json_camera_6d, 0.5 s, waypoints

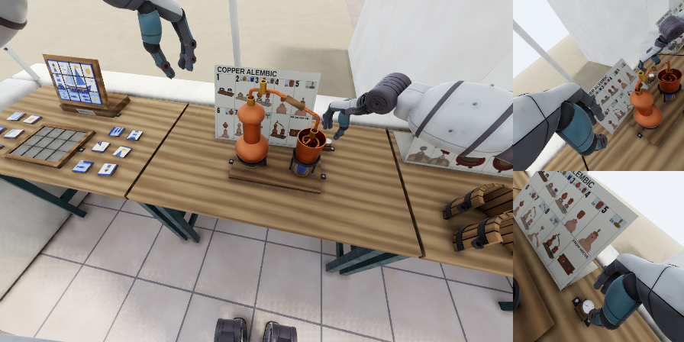R 308 -166 748, 0 59 81, -27 -78 57, 44, tips 21 25 153, 33 90 155, 10 90 155. L -192 -255 447, -1 59 81, -51 69 -51, 29, tips 21 -33 153, 34 -83 155, 9 -83 155. Base. Head 5 55. Camera 622, 0 -58 -82
{"right": {"position": [0.308, -0.166, 0.748], "rotation": [-0.963, 0.218, -0.159, -0.270, -0.777, 0.569], "gripper": 0.044, "thumb": [0.021, 0.025, 0.153], "index": [0.033, 0.090, 0.155], "middle": [0.010, 0.090, 0.155]}, "left": {"position": [-0.192, -0.255, 0.447], "rotation": [0.859, 0.418, -0.294, -0.511, 0.694, -0.507], "gripper": 0.029, "thumb": [0.021, -0.033, 0.153], "index": [0.034, -0.083, 0.155], "middle": [0.009, -0.083, 0.155]}, "base": [0.000, 0.000, 0.000], "head": [0.088, 0.954]}

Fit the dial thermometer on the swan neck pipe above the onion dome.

{"right": {"position": [0.310, -0.165, 0.751], "rotation": [-0.963, 0.220, -0.154, -0.269, -0.786, 0.557], "gripper": 0.045, "thumb": [0.021, 0.025, 0.153], "index": [0.033, 0.090, 0.155], "middle": [0.009, 0.090, 0.155]}, "left": {"position": [-0.193, -0.255, 0.447], "rotation": [0.859, 0.419, -0.293, -0.511, 0.693, -0.508], "gripper": 0.030, "thumb": [0.021, -0.033, 0.153], "index": [0.034, -0.083, 0.155], "middle": [0.009, -0.083, 0.154]}, "base": [0.000, 0.000, 0.000], "head": [0.088, 0.954]}
